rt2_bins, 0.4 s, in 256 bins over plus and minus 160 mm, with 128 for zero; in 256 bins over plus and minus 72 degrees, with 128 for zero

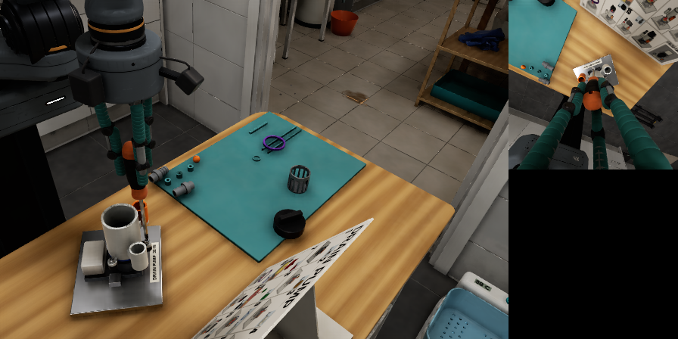R 453 81 245, 2 0 -100, 96 -27 2, 31. Base. Camera 880 -180 672, -47 60 -65, 74 67 8

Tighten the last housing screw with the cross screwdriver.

0 128 127 128 128 128 217 218 128 128 128
